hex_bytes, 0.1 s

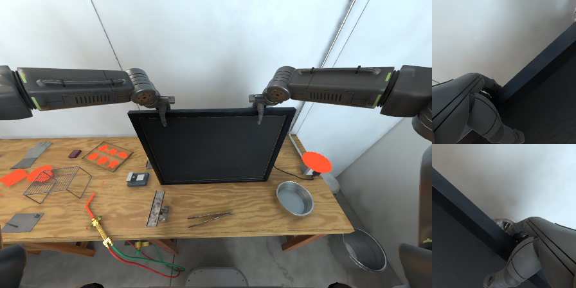R 169 345 496, 0 100 2, -4 -2 100, 60, tips 13 2 105, 18 75 106, 3 76 106, -11 76 102, -23 77 91. L -201 346 482, -1 100 2, 4 2 -100, 60, tips 13 -3 105, 18 -75 106, 4 -75 105, -11 -76 102, -24 -78 91. Base. Head 0 46. Camera 1595, 0 72 70, 100 0 0

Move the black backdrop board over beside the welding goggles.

8008008008008008004028008008008008008008008008008008008008008008008067FD80A800800800425800800800800800800800800800800800800800800800800800800800800
